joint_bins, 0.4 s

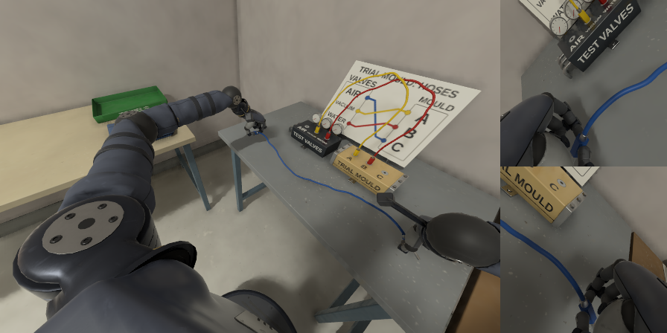R joints 113 41 -125 128 -124 79 -70, 476 -189 58, -2 -8 -100, 95 -32 0, 2, tips 18 35 106, 18 59 107, 7 45 62, -10 42 56, -22 42 51. L joints 78 60 -78 77 86 -52 -13, 645 395 60, 4 8 -100, -90 44 0, 3, tips 17 -34 105, 18 -59 107, 7 -46 62, -10 -43 55, -22 -42 50. Torso joints 614. Base. Camera 116 47 507, 57 40 -72, 58 -81 0

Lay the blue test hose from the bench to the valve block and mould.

123 157 139 127 110 88 137 0 128 129 127 128 128 128 128 128 128 128 128 128 128 128 128 131 102 142 68 187 99 101 0 128 128 128 128 128 128 128 128 128 128 128 128 128 128 128 127 128 128 128
